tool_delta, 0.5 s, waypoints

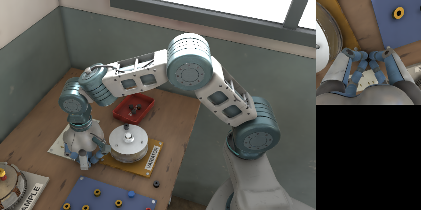R -176 747 531, 0 100 0, -100 0 -10, 13, tips 0 -16 156, 16 0 157, 0 16 157, -16 0 156. Camera 764, 4 69 72, 100 -5 0

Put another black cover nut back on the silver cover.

R500499467500500475488t500512494i480500488m500480488r520500488
